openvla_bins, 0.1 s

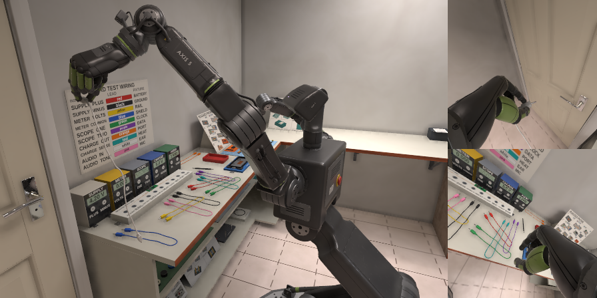R 98 -44 1406, 2 95 32, -82 -16 55, 10, tips 15 29 125, 16 64 126, 6 44 75, -10 40 66, -21 39 59. L -318 -120 641, -41 78 47, 69 -8 72, 1, tips 15 -34 124, 16 -57 126, 6 -44 65, -10 -42 57, -22 -41 52. Base. Camera 665, -2 -95 -32

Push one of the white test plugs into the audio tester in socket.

128 128 128 128 128 128 26 128 128 128 128 128 128 128 128 128 128 128 128 128 128 128 128 128 128 128 128 128 0 128 128 128 128 128 128 128 128 128 128 128 128 128 128 128 126 132 128
